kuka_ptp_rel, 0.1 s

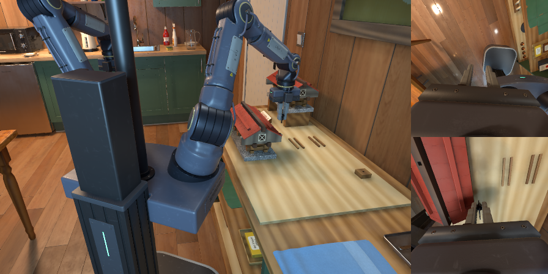R joints -24 38 -61 92 18 58 -66, 469 -367 178, 0 0 -100, 50 -87 0, 11. L joints 20 -7 9 114 -20 71 -5, 316 327 283, 0 0 -100, 0 -100 0, 29. Torso joints 539. Base. Camera -627 -457 610, 83 33 -44, 36 -93 -1

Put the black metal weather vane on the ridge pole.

R: PTP_REL {A1 -3.28, A2 0.83, A3 -0.77, A4 -0.18, A5 0.53, A6 0.99, A7 2.46}
R: GRIP(0.1)
